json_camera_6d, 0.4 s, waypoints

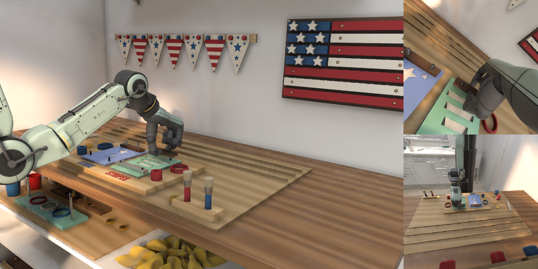R -112 60 1108, 3 96 27, 65 -22 73, 7, tips 23 37 128, 24 73 130, 8 53 76, -13 51 67. Base. Camera 380, 2 -97 -24
{"arm": {"position": [-0.112, 0.060, 1.108], "rotation": [-0.759, -0.156, 0.632, 0.650, -0.224, 0.726], "gripper": 0.007, "thumb": [0.023, 0.037, 0.128], "index": [0.024, 0.073, 0.130], "middle": [0.008, 0.053, 0.076], "ring": [-0.013, 0.051, 0.067]}, "base": [0.000, 0.000, 0.000]}

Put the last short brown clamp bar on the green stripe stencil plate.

{"arm": {"position": [-0.113, 0.074, 1.111], "rotation": [-0.759, -0.156, 0.632, 0.650, -0.224, 0.726], "gripper": 0.000, "thumb": [0.024, 0.040, 0.128], "index": [0.025, 0.068, 0.128], "middle": [0.008, 0.053, 0.077], "ring": [-0.013, 0.052, 0.067]}, "base": [0.000, 0.000, 0.000]}
